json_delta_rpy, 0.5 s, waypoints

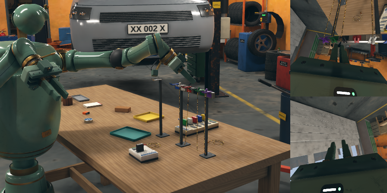R 514 -334 356, 80 -16 -57, 21 98 1, 20. L 741 203 317, 61 34 -72, -49 87 -1, 7. Base. Camera 1199 -1178 595, -42 88 -23, 90 43 -2

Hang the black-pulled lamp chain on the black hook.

{"right": {"position": {"x": -0.1, "y": 0.1, "z": 0.0}}, "left": {"position": {"x": -1.0, "y": 7.3, "z": -1.8}, "rotation": {"roll": 9.5, "pitch": -16.6, "yaw": -1.4}, "grip": 0.00}}
